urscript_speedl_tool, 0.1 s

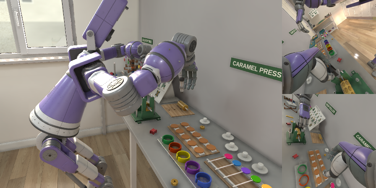R 187 271 808, 0 100 0, 48 0 88, 38, tips 15 20 124, 21 73 125, 4 73 126, -13 74 122. L 45 369 1128, 0 100 0, -35 0 94, 20, tips 16 -27 124, 21 -62 126, 4 -62 125, -13 -55 122. Base. Camera 592, 0 35 94, 100 -1 0

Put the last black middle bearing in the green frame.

speedl(in_tool([0.000, 0.000, 0.000, 0.00, 0.00, 0.00]), a=5) # right
rq_move(153) # right
set_thumb([0.000, 0.000, 0.000]) # right
set_index([0.000, 0.000, 0.000]) # right
set_middle([0.000, 0.000, 0.000]) # right
set_ring([0.000, 0.000, 0.000]) # right
speedl(in_tool([-0.003, 0.001, 0.059, 0.00, 0.00, 0.00]), a=5) # left
rq_move(242) # left
set_thumb([0.000, 0.000, 0.000]) # left
set_index([0.000, 0.000, 0.000]) # left
set_middle([0.000, 0.000, 0.000]) # left
set_ring([0.000, 0.000, 0.000]) # left
set_base([0.000, 0.000, 0.00])
